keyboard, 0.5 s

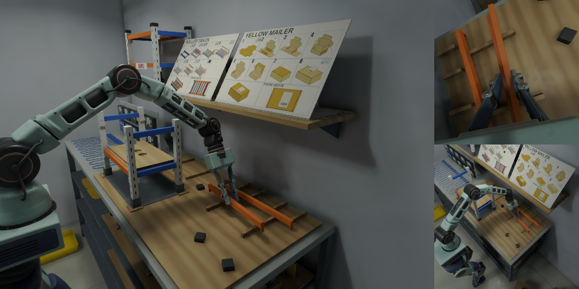R 57 486 858, 31 88 -36, -86 9 -50, 23. Base. Camera 568, 0 30 95, 100 -1 0

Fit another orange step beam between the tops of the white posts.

> a103 r75 s16 i2 e20 x11
